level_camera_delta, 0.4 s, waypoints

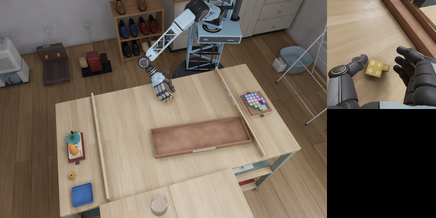R 49 1338 1059, 62 64 -45, -38 -26 -89, 76, tips 0 -50 176, 30 49 178, 0 49 178, -30 48 178. Base. Camera 2241, 0 82 57, 100 0 0

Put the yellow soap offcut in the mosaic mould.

R500517499500500500497t500502500i500499500m500499500r500499500 B500500500
